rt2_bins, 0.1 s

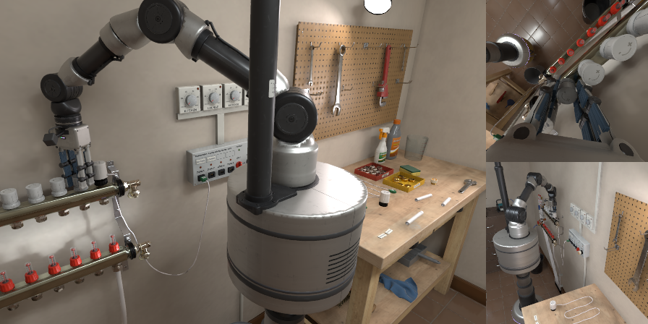R 450 405 317, 0 0 -100, 83 55 0, 34. Camera -477 547 689, 73 -58 -36, -62 -79 2

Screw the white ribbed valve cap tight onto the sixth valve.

0 128 128 128 128 128 125 194
